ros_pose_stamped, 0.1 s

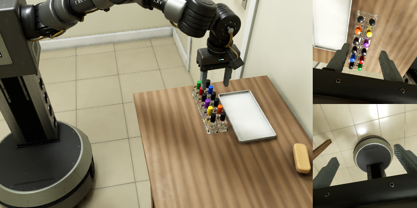R 502 0 184, 0 0 -100, 0 -100 0, 110. L 441 749 159, 1 2 -100, 1 -100 -2, 59. Camera 1128 455 789, -70 12 -70, 18 98 -2
right_pose: {position: {x: 0.5017, y: 0.0004, z: 0.1843}, orientation: {x: 1.000, y: -0.001, z: -0.001, w: 0.000}}
right_gripper: {position: 0.1100}
left_pose: {position: {x: 0.4413, y: 0.7492, z: 0.1585}, orientation: {x: -1.000, y: -0.003, z: -0.003, w: 0.008}}
left_gripper: {position: 0.0595}

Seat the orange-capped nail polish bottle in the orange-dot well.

right_pose: {position: {x: 0.5015, y: 0.0006, z: 0.1845}, orientation: {x: 1.000, y: -0.001, z: 0.000, w: 0.000}}
left_pose: {position: {x: 0.4250, y: 0.7233, z: 0.1832}, orientation: {x: -1.000, y: -0.003, z: 0.003, w: 0.005}}
